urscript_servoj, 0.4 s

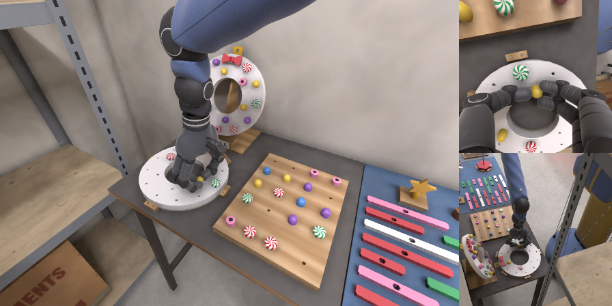R joints 96 6 -118 94 -61 6 17, 707 119 832, -3 3 -100, -94 34 4, 9, tips 0 -17 158, 15 15 160, -15 14 160. Torso joints 739. Base. Camera 366 -138 1263, 70 34 -62, 43 -90 -1
servoj([1.6807, 0.1065, -2.0643, 1.6346, -1.0610, 0.1105, 0.3004])
rq_move(240)
set_thumb([0.000, -0.017, 0.158])
set_index([0.015, 0.015, 0.160])
set_middle([-0.015, 0.014, 0.160])
set_torso([0.739])
set_base([0.000, 0.000, 0.0000])

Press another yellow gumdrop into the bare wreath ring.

servoj([1.6549, 0.0992, -2.0759, 1.6114, -1.0497, 0.0970, 0.2867])
rq_move(255)
set_thumb([0.000, -0.004, 0.151])
set_index([0.015, 0.004, 0.153])
set_middle([-0.015, 0.004, 0.155])
set_base([0.000, 0.000, -0.0001])
